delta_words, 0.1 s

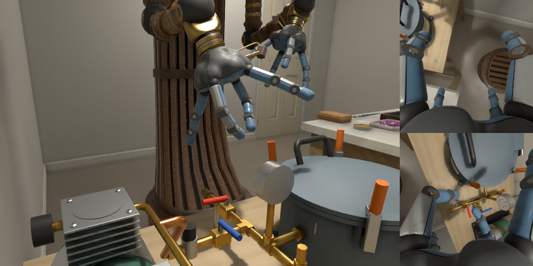R 98 144 588, 39 90 -22, -49 0 -87, 49, tips 0 -35 178, 146 0 158, 0 34 179, -146 0 158. L 265 48 985, -37 87 -32, -93 -35 13, 195, tips 0 110 179, 110 0 179, 0 -110 179, -110 0 179. Camera 1011, 0 26 97, 100 -1 0

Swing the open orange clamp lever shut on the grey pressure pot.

R left 24 up 36 away 24 tipaway 0 open 29t500486500i500500500m500516500r500500500 L tipaway 0
